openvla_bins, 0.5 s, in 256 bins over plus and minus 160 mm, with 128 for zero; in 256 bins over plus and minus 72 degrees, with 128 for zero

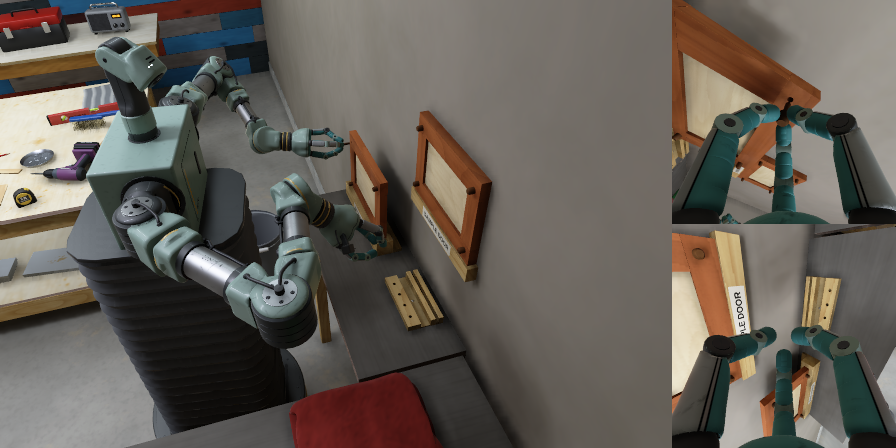R 88 47 1091, 73 42 53, -67 31 68, 19, tips 0 -18 147, 15 9 147, -15 9 146. L 9 -252 1538, 100 4 5, 2 -94 35, 11, tips 0 12 146, 12 -7 147, -12 -7 147. Base. Camera 1841, -5 -76 -65

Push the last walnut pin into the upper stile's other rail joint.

128 128 128 128 128 128 35 128 128 128 128 128 128 128 128 128 128 128 128 128 128 128 0 128 128 128 127 128 128 128 128 128 128 128 128
